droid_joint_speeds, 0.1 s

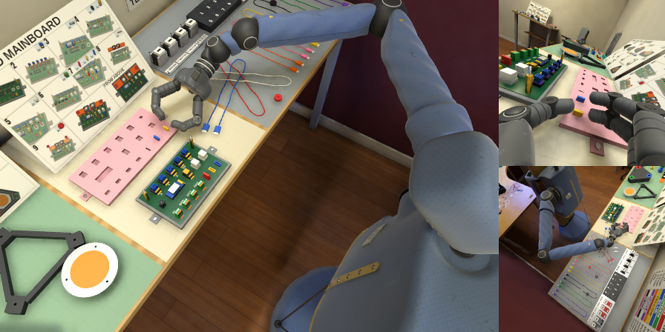R joints 87 56 -88 106 -23 38 144, 769 -59 786, -1 96 -28, 94 11 33, 21, tips 0 -23 158, 15 21 160, -15 21 160. Torso joints 320. Base. Camera 235 357 1618, 27 -44 -85, -83 -56 3

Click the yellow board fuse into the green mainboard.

[0.31, -0.13, 0.17, 0.07, -1.04, -0.40, -0.08, 0.86, 0.000, 0.000, 0.000, 0.000, 0.000, 0.000, 0.000, 0.000, 0.000, 0.015, 0.000, 0.000, 0.00]
